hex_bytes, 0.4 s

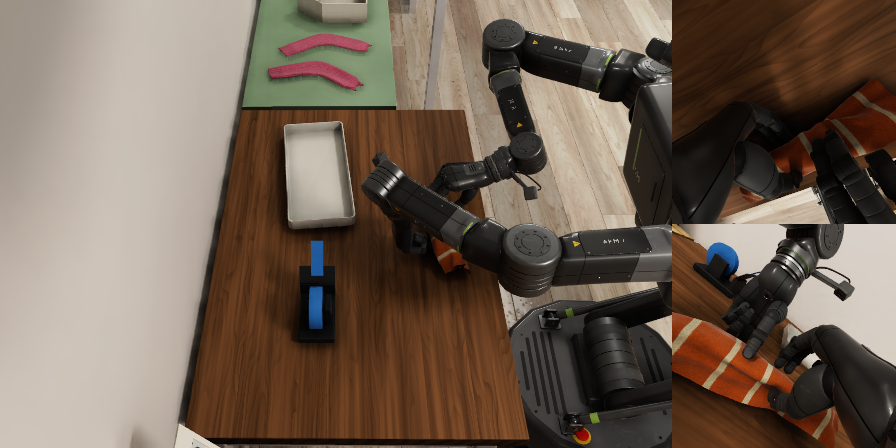R 210 1024 978, -46 88 -7, -87 -47 -14, 28, tips 15 26 125, 24 68 125, 6 68 125, -10 40 66, -22 39 59. L 201 1039 921, 87 47 15, 46 -88 8, 35, tips 15 -20 125, 23 -70 125, 7 -69 126, -10 -42 57, -21 -41 52. Base. Camera 1078, -1 74 68, 100 1 0

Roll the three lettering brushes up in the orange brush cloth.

800800800800800800DB97FF83E8028007B38018007B4801800800800800800800800800800800800800CAC800800800800800800800800800800800800800800800800800800
